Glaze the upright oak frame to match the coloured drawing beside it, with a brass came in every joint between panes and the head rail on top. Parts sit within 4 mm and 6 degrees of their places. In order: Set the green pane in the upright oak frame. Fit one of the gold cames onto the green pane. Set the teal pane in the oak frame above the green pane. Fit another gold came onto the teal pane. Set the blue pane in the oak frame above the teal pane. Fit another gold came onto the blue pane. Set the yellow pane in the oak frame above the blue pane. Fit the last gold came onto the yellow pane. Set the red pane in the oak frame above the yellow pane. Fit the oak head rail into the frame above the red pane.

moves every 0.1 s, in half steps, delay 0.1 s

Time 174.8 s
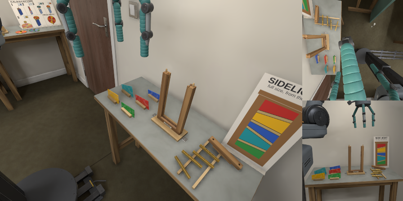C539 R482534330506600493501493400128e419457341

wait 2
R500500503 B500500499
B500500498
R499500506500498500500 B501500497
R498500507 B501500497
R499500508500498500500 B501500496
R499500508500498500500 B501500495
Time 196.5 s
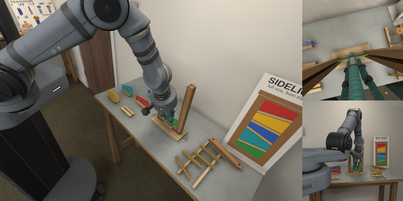C539 R530631377528592527593481468026e476515346

R494482495
R495484496
R496492498
hold
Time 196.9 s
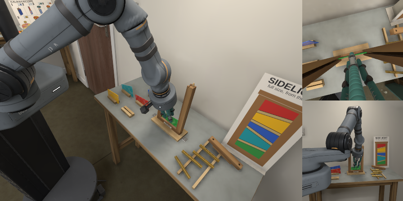C539 R529627375529592527593481468026e474512345

hold
R492494479
R485488454500504500503
R482480420494510499500
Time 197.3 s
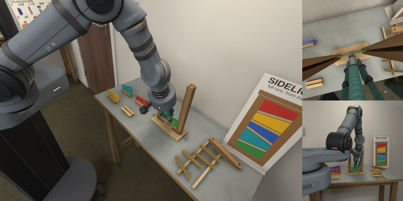C539 R528626372529592527593481467026e473511343

R488474398490514500507
R510470390488518501500
R527472389487522502503
R537480399489522508500e522486483
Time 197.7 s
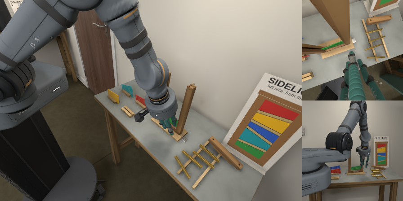C539 R527620350532593517588478458034e470504334

R539490413492518516500e531510484
R540500410493518523500e541530481
R544518409494516525500
R542532416496512521500
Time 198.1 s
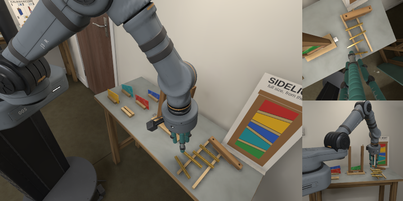C539 R536618331521597509584487447035e476505329

R527536437497508512500
R515528464
R508512487
R502502496
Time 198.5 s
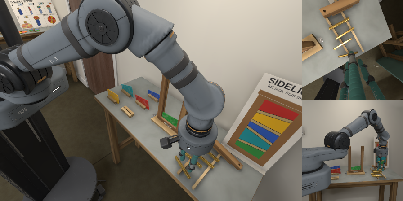C539 R541625319512599507582494444035e484518323

hold
hold
R498516501
R497534502
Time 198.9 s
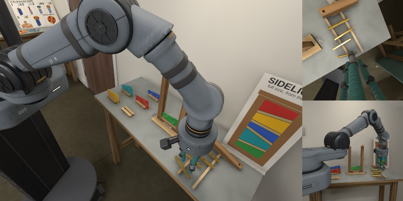C539 R541625318513599506582493444035e484518323

R494546502
R493548500
R494544499
R500536500
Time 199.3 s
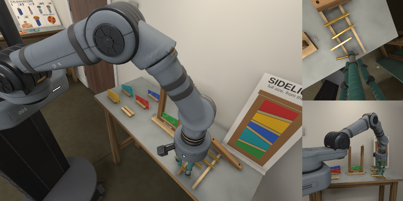C539 R540635319513599507582493444035e486522322

R503530500
R504526502498500501474
R501516502
R501506502
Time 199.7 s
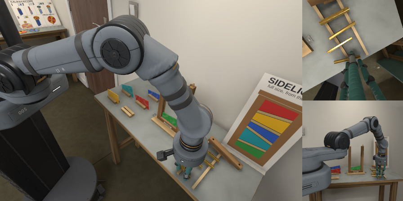C539 R540642319512599506582493444033e489528322

R500502500
hold
hold
hold
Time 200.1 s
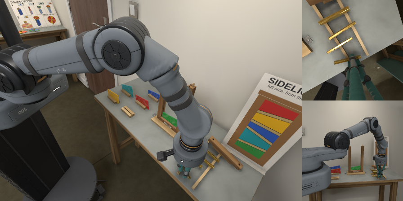C539 R540642319512599506582493444015e489528322

hold
R498484501
R496466508500500497500
R487454532500500490500
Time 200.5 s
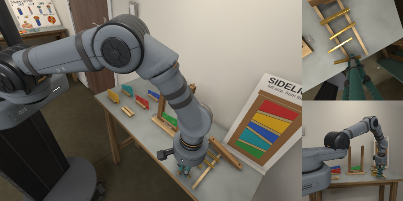C539 R540640319513599506582493444014e489527323

R478454554498498484500
R478464557497498482500
R480478550500500483500
R483486543501500484500
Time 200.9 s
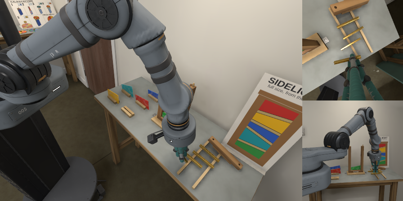C539 R536631330525597504581481445014e483514329

R485488539501498484500
R483486543501498484500
R471482567506496488500
R460480596514494492500
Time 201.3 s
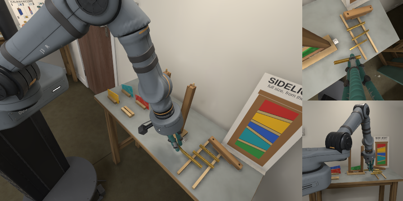C539 R532628340537593505578471445014e476509332

R461482607516492495500
R470486606515492496500
R485492586
R499496561504498499500
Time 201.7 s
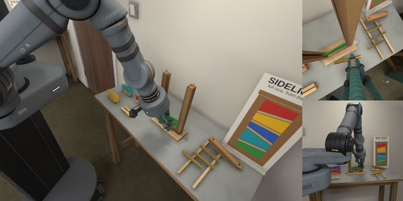C539 R525625361541590514580473446014e464509338

R504498532
R501500512
hold
hold
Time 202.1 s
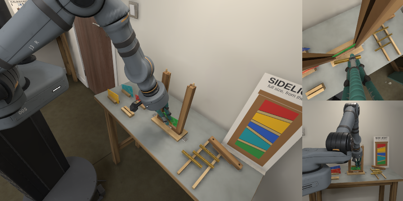C539 R525624367541590516580473446014e465509343

R509500508
R518502517
R523504520
R523504520500498500500
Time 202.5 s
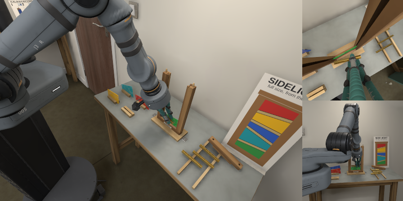C539 R527625370541590516580474446014e466509344

R520502517497494500500
R516500515496490498500
R512500509492482496500
R507500502488474494500
